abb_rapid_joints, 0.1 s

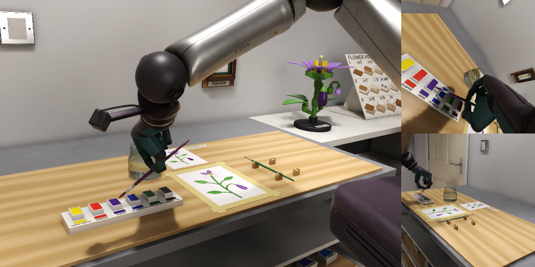R joints -24 57 64 100 83 -81 -85, 360 416 83, 11 -26 -96, 94 33 2, 0, tips 17 37 106, 19 53 109, 7 44 65, -10 42 58, -21 40 53. Torso joints 697. Base. Camera -306 469 359, 94 -20 -28, -19 -98 4
MoveAbsJ [-23.8,56.9,64.1,99.6,83.1,-80.9,-84.6], vmax, fine, tool0;
g_MoveTo 0.0;
Set_thumb [17.5,36.9,106.4];
Set_index [19.3,52.6,108.5];
Set_middle [6.5,44.2,64.6];
Set_ring [-10.4,42.4,57.7];
Set_little [-21.0,39.9,53.2];
Set_torso [697.0];
Set_base [0.0,0.0,0.0];

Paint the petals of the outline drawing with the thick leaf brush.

MoveAbsJ [-16.0,53.3,65.7,106.1,83.2,-77.9,-85.2], vmax, fine, tool0;
g_MoveTo 0.5;
Set_thumb [17.7,40.3,105.0];
Set_index [20.0,48.5,106.2];
Set_middle [6.5,44.4,65.3];
Set_ring [-10.6,42.6,57.2];
Set_little [-20.3,39.9,53.6];
Set_base [-0.2,-0.1,0.0];
